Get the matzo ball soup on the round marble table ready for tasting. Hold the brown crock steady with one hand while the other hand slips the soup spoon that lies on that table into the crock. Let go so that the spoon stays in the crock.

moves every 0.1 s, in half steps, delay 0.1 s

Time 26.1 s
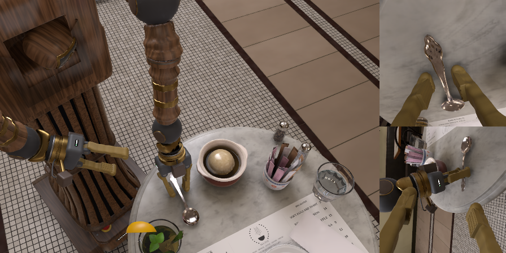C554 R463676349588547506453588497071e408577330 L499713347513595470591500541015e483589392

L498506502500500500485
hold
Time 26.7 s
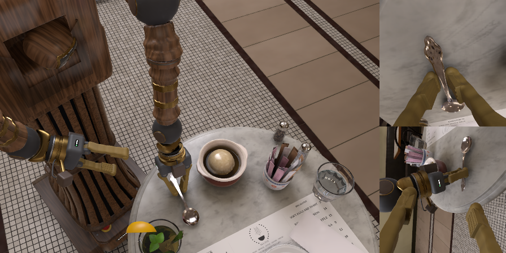C554 R463676349588547506453588497071e408577330 L498714347513595470591500541009e482589392

hold
L498486502
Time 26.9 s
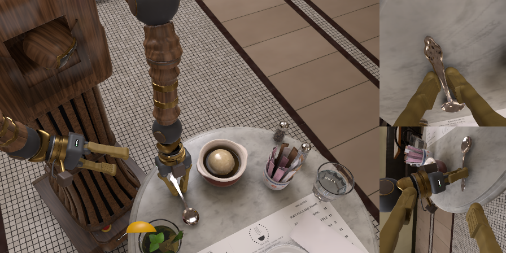C554 R463676349588547506453588497071e408577330 L498714347513595470591500541009e482589392

L500462502
L504424503502504500500
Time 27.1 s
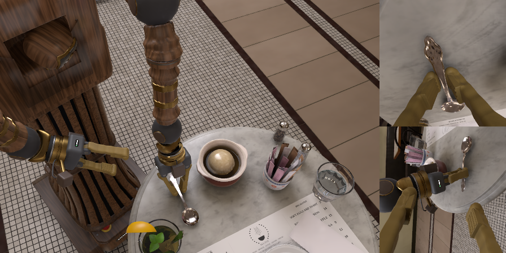C554 R463677349588547506453588497071e408577330 L498712347513595470591500541009e482587392

L507398507504512501500
L515404508510524501500
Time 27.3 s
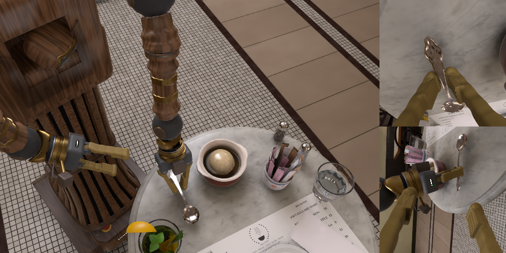C554 R463676349588547506453588497071e408577330 L499704347512595471592500539009e480581394

L523428509516534502500
L529452510520540503500
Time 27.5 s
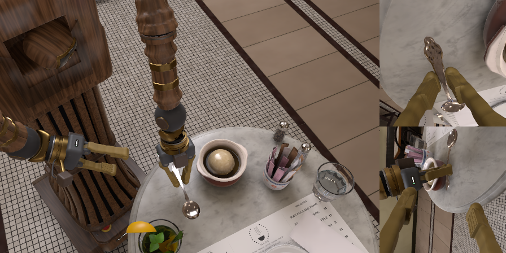C554 R463676349588547506453588497071e408577330 L501697348509596473595499530009e477575395

L531464510520542503500
L531468512520544503500e515524494
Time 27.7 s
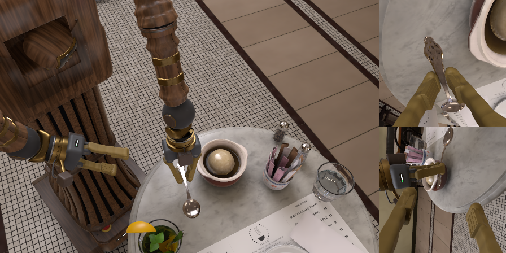C554 R463677349588547506453588497071e408577330 L503694348505597478598499518009e476574396

L531470510520544501500e519528492
L533470510520544499500e519532490
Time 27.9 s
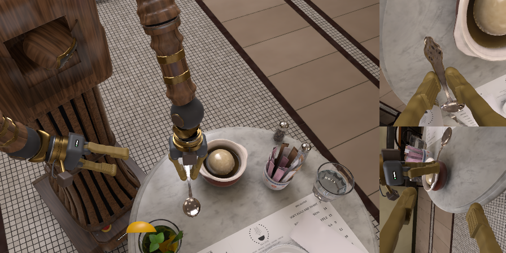C554 R463676349588547506453588497071e408577330 L507691349502599485600498501009e477573396

L533470510520544499500e516534488
L531472510521544497500e516538486
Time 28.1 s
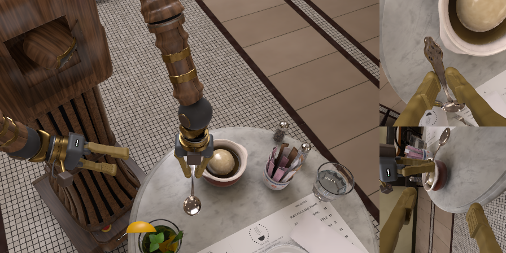C554 R463677349588547506453588497071e408577330 L509689349501599489600498492009e477574396

L529472510519544496500e516538486
L529474510519544494500
